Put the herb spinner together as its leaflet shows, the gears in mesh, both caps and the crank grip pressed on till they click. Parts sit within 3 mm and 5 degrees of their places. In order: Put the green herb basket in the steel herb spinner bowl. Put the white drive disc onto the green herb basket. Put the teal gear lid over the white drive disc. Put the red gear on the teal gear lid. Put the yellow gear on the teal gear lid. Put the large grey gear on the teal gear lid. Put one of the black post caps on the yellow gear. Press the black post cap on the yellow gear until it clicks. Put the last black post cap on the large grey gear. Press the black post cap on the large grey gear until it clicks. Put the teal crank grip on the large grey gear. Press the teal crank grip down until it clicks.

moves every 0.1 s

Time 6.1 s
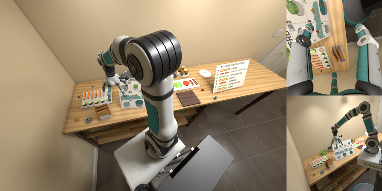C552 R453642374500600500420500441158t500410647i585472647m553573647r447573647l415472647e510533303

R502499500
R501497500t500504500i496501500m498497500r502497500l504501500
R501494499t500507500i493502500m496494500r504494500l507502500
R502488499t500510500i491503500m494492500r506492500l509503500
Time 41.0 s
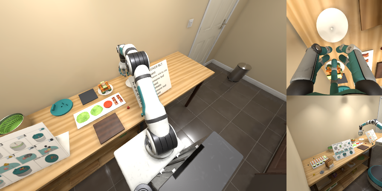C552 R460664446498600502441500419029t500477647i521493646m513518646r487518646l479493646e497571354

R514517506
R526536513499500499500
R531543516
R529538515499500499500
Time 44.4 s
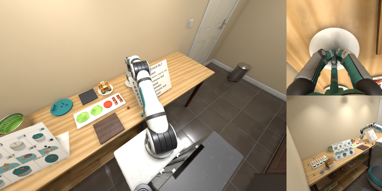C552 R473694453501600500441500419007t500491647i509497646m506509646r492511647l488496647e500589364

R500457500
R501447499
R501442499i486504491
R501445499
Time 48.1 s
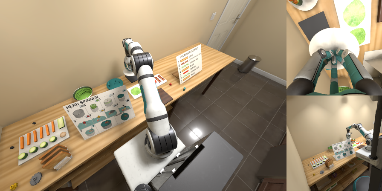C552 R473657453501600500441500419006t500491646i509497646m506509646r492511646l488496647e502574358

B502559500
B502555499
B502550499
B501545500
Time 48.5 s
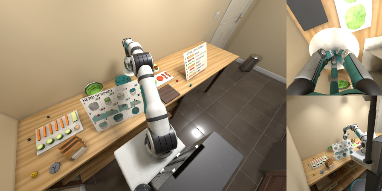C552 R473657453501600500441500419006t500490646i509497647m506509646r493511646l488496647e503574358

B501541500
B501536500
B501530500
B501524500
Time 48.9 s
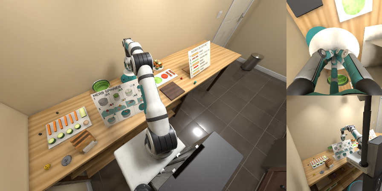C552 R473657453501600500441500419006t500490646i509497647m506509646r493511646l488496647e503574358

B501518500
B501511500
B500505500
hold
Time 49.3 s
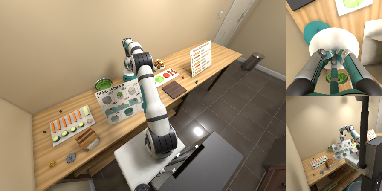C552 R473657453501600500441500419006t500490646i509497647m506509646r493511646l488496647e503574357

Rt501513493
hold
hold
R494499497500501500500
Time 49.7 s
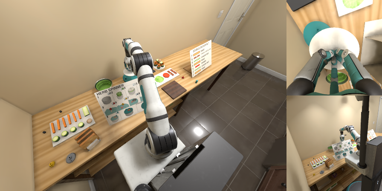C552 R473657453500600500441500419006t500491647i509497647m506509646r493511646l488496647e502574357

R487500494500502500500t501513492m489488490r511484488
R477501489500504500500
R467501485500505500500
R457502482500506500500
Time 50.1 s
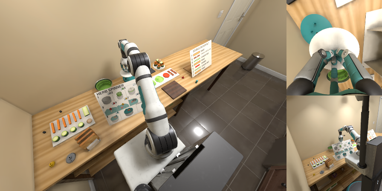C552 R463658449501600500437500423006t500491647i509497647m506509646r493511646l488496647e498574355

R451503479500507500500t501513492
R449503479500508501500t501513492
R449502479501508501500t501513492
R450503479500508500500t501513492
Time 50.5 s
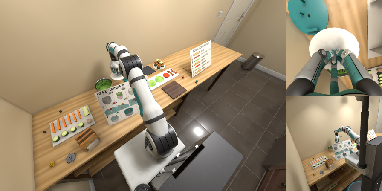C552 R441660440500600500428500430006t500491647i509497647m506509646r492511646l488496647e488575352

R450503479500508500500t501513492l516506490
R450504479500508501500t501513492i489504494
R452504479500507501500t501513492
R457508482500507501500t501513492
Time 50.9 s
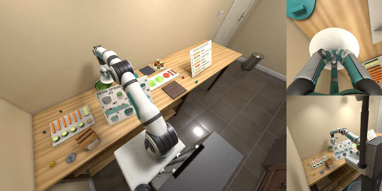C552 R418662431501600500420501440006t500491647i509497647m506509646r493511646l489496647e478582349

R464512485500506501500t502513492
R476515490500504501500t502513492
R487516494t502513492
R495515497500501500500t502513492
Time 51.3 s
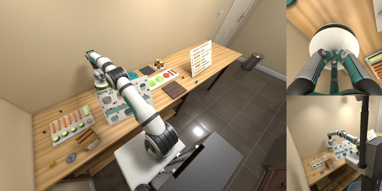C552 R406669426500600500417500445006t500491647i509497647m506509646r492511646l489496647e471590349

R499511498t502513492
R502506499500500501500t502513492
R502501500t502513492
R502499500t502513492
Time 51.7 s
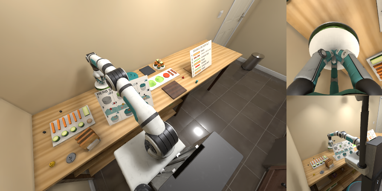C552 R406672426500600500416500445006t500491647i509497647m506509646r492511646l489496647e471592349

Rt502513492r511483488
R502499499t502513491
Rt502513491
Rt502513492l516505490
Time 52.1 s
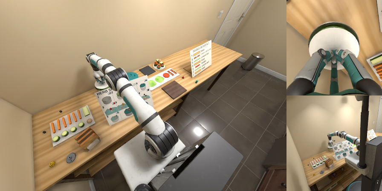C552 R406672426500600500416500445006t500491646i509497647m506509646r492510646l489496647e471592349

Rt502513492
Rt502513492
R502499500t502513492i489504493
Rt502513492
Rt502513492
Rt502513492
Rt502513492
Rt502513492
Rt502513492
Rt502513492
Rt502513492l515506490
Rt502513492
Rt502513492
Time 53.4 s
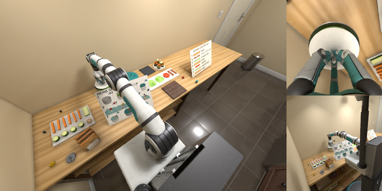C552 R406672426500600500416500445006t500491646i509497647m506509646r492510646l489496647e471592349

R502499500t502513492r511483487
R503499500500500499500t502513492
R504500499t502513492
R503501499t502513492
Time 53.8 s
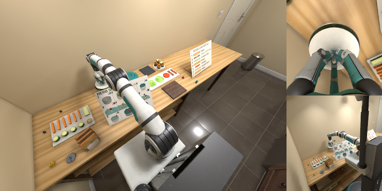C552 R406673426501600500416501445006t500490646i509497647m506509646r492510646l489496647e471592349

R502501500t502513492i489503493
R502503500t502513492
R502505499t502513492
R502507499t502513492
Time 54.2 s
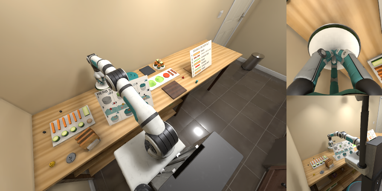C552 R406675426501600500416501445006t500490646i509497647m506509646r492510646l489496647e471593349

R501507499t502513492
R501507499t502513492
R502506499t502513492i489504493
R502505500t502513492
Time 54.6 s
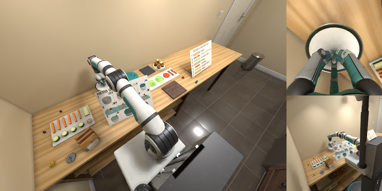C552 R406679426501600500416501445006t500490646i509497647m506509646r492510646l489496647e470594349

R502504500t502513492
R501502499t502513492
R501501499t502513492
Rt502513492
Rt502513492r512484487
Rt502513492
Rt502513492
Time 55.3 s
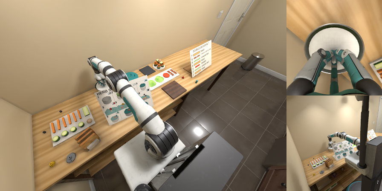C552 R406679426501600500416501445006t500490646i509497647m506509646r493510646l489496646e470595350

Rt502513492
Rt502513492m490488490
R502501499500499500500t501507496i494502497m494493495r506490494l509503495
Rt500501500i499500500m499499500r501499500l501500500
Rt500499500i501500500m500501500r500501500l499500500
Rm500501500
Rt500499499i501500499m500501499r500500499l500500499
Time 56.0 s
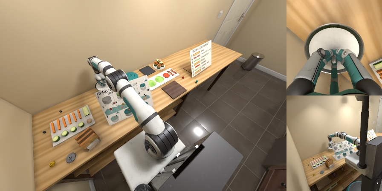C552 R406679426501600500417501445010t500489647i510497647m507510647r492512647l487496647e470595350

Rm501501499r500501499l499500499
Rt500496500i505498500m503503500r497504500l496499500
Rt500492500i510496500m505507500r495507500l492497500
R502495499t500491500i511496500m504505500r494508500l491497500
R502485500t500492501i510497501m503504501l492497501
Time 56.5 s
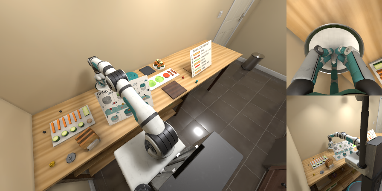C552 R406679426501600500417501445023t500482646i518494646m511515646r488517646l481494646e470595349

R501476500t500497501i503499501m501501501r499501501l498500501
R502473499t500501500i499500500r501498500l502501500
R502478499i497501500r502496500l503501500
R502489499r502497500
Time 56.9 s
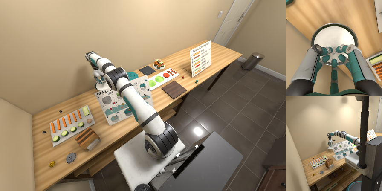C552 R406669426501600500417501445026t500480647i520493646m512517647r487518646l480493647e471591349

hold
R501499500
hold
R502499499
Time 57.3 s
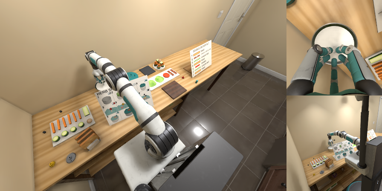C552 R406669426501600500417501445024t500480646i519494647m512517647r488516646l480494647e471591349

hold
hold
Rt500496501i503499501m502503501r498503501l497499501
Rt500473506i525492506m515521506r484522506l475492506
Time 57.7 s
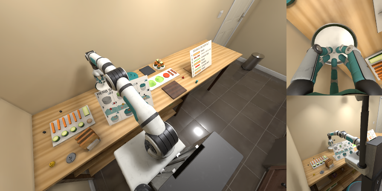C552 R406669426501600500417501445029t500477647i521493647m513518647r487518647l479493647e471591349

Rt500438502i559481502m536550502r463551502l441481502
Rt500425489i576475488m547566487r453565488l423475487
Rt500436478i567478478m542558476r459557478l432478476
Rt500461478i542486478r475535478
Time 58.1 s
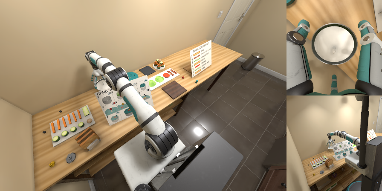C552 R406669426501600500417501445158t500394637i601467638m562586638r438586638l399467637e471591349

Rt500484488m512516486r488516486
Rt500493493
Rt500495494i502500497
hold
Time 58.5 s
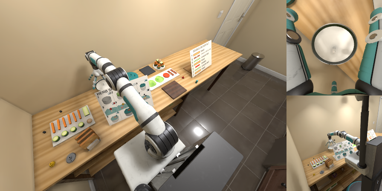C552 R406669426501600500417501445158t500384627i612464630m569596629r430596629l388464629e471591349

R506494494t500505504i497501502m498497503r502497502l503501502
R513486484i494502504m497495504r504495504l505502503
R518478476t500505504r503496503l505502503
R521476472t500505504i495502503m497496502r503496503l505502503
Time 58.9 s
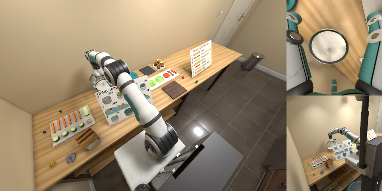C552 R412662419500600500417501445158t500389632i606466633m566591632r434591632l394466633e475577344

R518480476t500504504i495501503m497496502r503496503l505501503
R510489488t500503503m497496503
R504497497t500502501i496501502r503497502l505501503
Rt500501500i501500499m499499501r500501499l500500499
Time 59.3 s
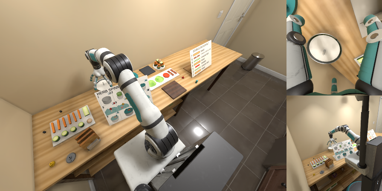C552 R415659414501600500417501445158t500393635i601467636m563587635r437587635l399467636e478567339

Ri500501500r500499500l500501500
Rl499500500 B500498500
B500491500
B500479500
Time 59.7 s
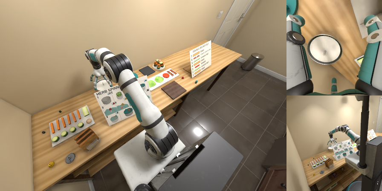C552 R416658414501600500417501445158t500393635i602467635m563587635r437586635l398467635e479567339

B500466500
Ri500499500 B500455499
B500447499
B501442499
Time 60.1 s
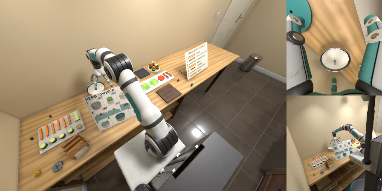C552 R416659414501600500417501445158t500393635i602467635m563587635r437586635l398467636e476567338

B501439500
B500438500
B500440499
R501499499 B500445499
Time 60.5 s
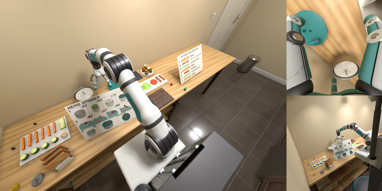C552 R415659414501600500417501445158t500393635i602466635m563587635r437586635l398467636e475567337

B500453499
B500463500
B500474500
B500486500
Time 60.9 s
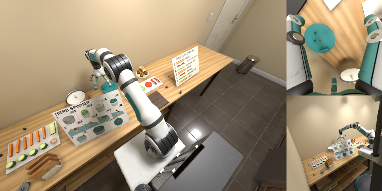C552 R415659414501600500417500445158t500393635i602466635m563587635r437586635l398467636e477567338

hold
hold
hold
hold
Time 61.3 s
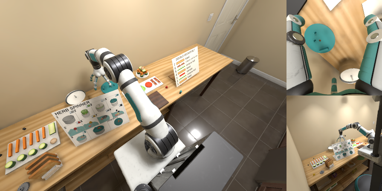C552 R415659414501600500417501445158t500393635i602466635m563587635r437586635l398467636e479567339

hold
hold
hold
hold
R501503503500501500500
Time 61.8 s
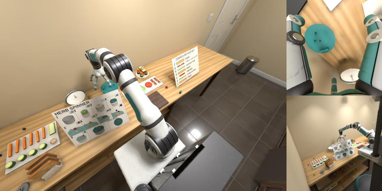C552 R415659414501600500417501445158t500393635i602466635m563587635r437586635l398467636e478567339

R501509508500503500500
R500519515500505501500
R500527520501507501500
R499533526501510501500
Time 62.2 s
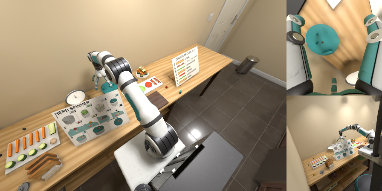C552 R414667420500600500413501451158t500393635i602466635m563587635r437586635l398467636e476575344

R499536529501511501500
R500535527501510501500
R499529522501508502500
R500520516501506501500
